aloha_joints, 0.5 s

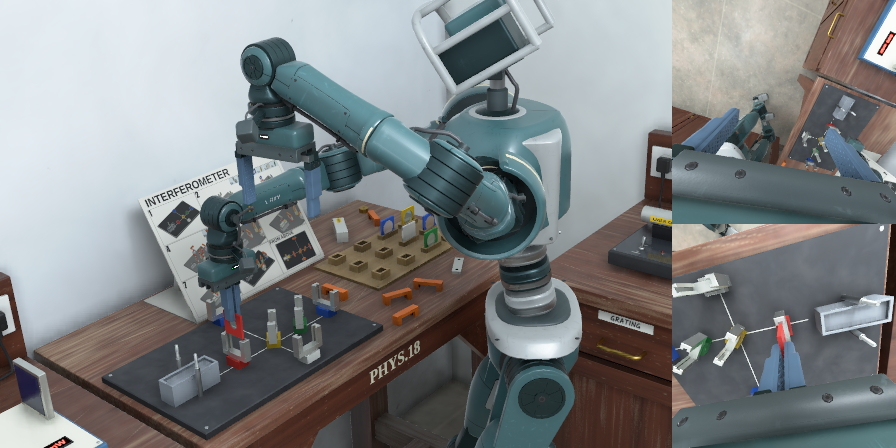R joints 78 -11 -79 44 -108 90 -91, 540 78 981, 1 0 -100, 58 81 0, 4. L joints 160 61 -127 94 -58 115 -89, 360 378 1329, 0 1 -100, 89 -46 0, 110. Torso joints 476. Base. Camera 90 1652 1824, 14 -91 -38, -99 -12 -7
[2.792, 1.063, -2.217, 1.635, -1.018, 2.006, -1.547, 1.00, 1.363, -0.185, -1.386, 0.772, -1.879, 1.575, -1.585, 0.03, 0.476, 0.000, 0.000, 0.000]

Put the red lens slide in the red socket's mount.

[2.793, 1.063, -2.216, 1.635, -1.018, 2.006, -1.547, 1.00, 1.344, -0.191, -1.396, 0.751, -1.885, 1.551, -1.595, 0.00, 0.476, 0.000, 0.000, 0.000]
